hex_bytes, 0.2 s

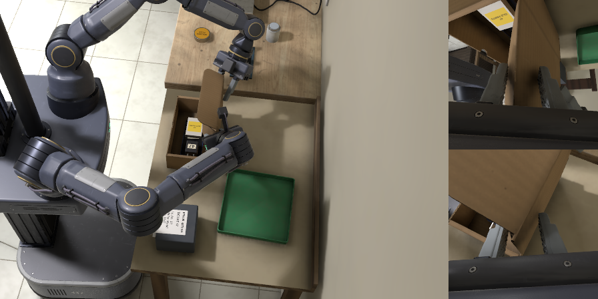R 37 1370 930, -26 71 66, 91 -5 41, 37. L 53 1369 1084, -39 71 -59, 81 -4 -59, 37. Base. Camera 1530, 4 84 54, 100 -5 0

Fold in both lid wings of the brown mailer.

83073F87067568E65BACA7D473886E66495D9AEABD800800800
